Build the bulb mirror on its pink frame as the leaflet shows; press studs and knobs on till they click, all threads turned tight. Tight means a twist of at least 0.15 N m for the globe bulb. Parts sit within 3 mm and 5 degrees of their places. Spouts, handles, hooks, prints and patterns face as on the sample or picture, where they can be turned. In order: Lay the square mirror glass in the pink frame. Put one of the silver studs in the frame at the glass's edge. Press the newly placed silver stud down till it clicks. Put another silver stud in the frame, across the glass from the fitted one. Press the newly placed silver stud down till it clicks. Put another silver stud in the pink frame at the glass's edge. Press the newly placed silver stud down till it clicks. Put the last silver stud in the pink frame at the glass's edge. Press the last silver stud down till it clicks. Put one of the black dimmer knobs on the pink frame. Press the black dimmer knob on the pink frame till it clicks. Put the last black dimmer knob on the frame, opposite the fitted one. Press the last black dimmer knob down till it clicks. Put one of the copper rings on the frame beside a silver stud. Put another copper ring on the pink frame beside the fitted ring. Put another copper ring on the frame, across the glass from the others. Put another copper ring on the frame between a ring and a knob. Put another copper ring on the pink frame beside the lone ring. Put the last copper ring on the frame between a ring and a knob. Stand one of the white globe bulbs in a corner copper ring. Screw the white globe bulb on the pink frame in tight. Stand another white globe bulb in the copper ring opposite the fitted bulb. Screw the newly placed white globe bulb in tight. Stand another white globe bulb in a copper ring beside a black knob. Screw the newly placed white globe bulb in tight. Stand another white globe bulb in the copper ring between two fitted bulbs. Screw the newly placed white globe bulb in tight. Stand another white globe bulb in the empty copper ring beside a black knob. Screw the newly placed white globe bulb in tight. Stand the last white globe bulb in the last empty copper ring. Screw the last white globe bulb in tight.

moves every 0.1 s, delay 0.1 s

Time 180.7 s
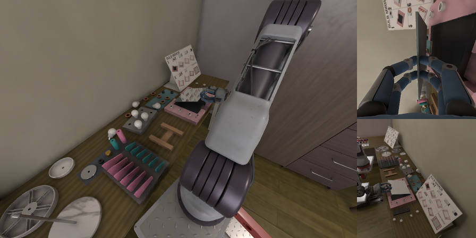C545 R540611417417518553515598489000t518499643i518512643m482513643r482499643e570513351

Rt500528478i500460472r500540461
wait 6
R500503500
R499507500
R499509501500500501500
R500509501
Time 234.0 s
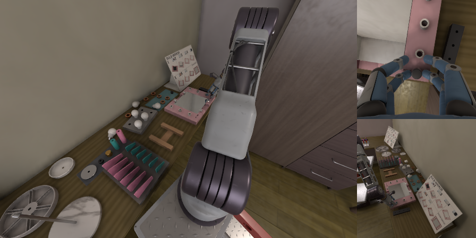C545 R562629443465592515539500592029t518477646i518523646m482520645r482480645e555517361

R500492501m500502501r500498501
R501487502m500502501r500498501
R502487506m500502501r500498501
R504491510
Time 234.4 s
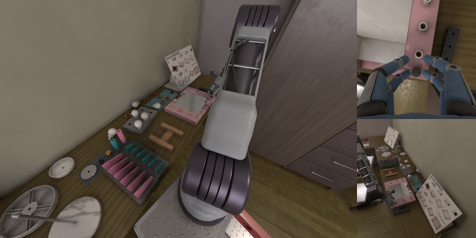C545 R563624445465592515539500592029t518477646i518523646m482522646r482478646e555515360

R504497511
R504501510
R502504506
R501507502
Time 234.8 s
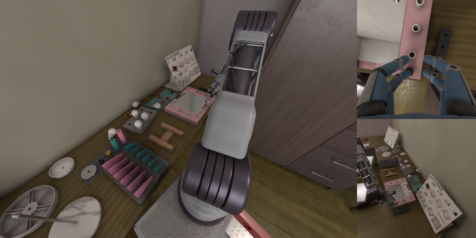C545 R564624448465592514539500592029t518477646i518523646m482522646r482478646e556519362

R500509500
R499509500
R499511499
R499513499r500499502
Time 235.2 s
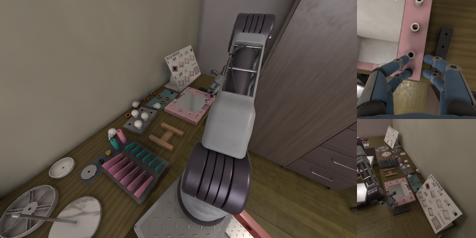C545 R564626448465593514539501592029t518477646i518523646m482522646r482478644e556520363

R499513500r500499503
R499512500r500498504
Rr500498505
hold
R499509500t500498500i500501500m500502500r500495506
